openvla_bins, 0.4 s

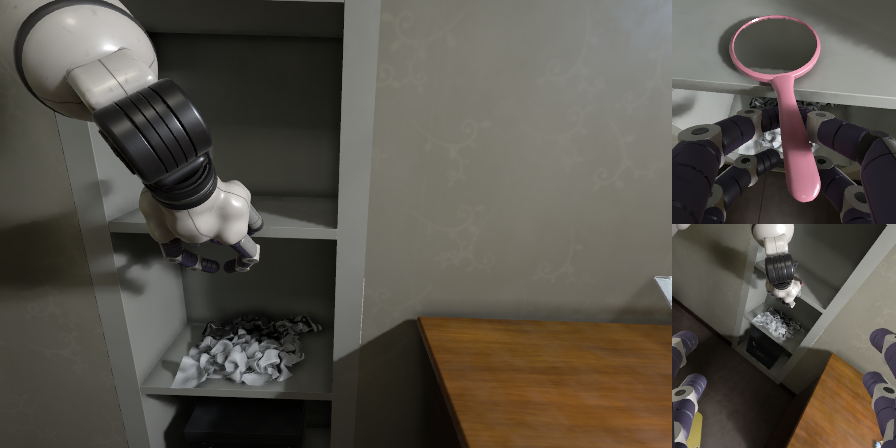R 10 -62 -6, -31 20 93, 80 -47 37, 202, tips 29 -117 235, 29 116 235, -29 116 235, -29 -116 235. L -222 54 653, -9 45 89, 100 2 10, 0, tips 30 19 235, 29 -7 231, -29 -16 233, -29 16 233. Camera 1165, 3 -95 -31

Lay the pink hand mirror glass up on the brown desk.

128 128 128 128 128 128 255 128 128 128 128 128 128 128 128 128 128 128 128 132 129 124 128 119 125 56 128 134 127 128 121 127 128 122 128 128 134 128
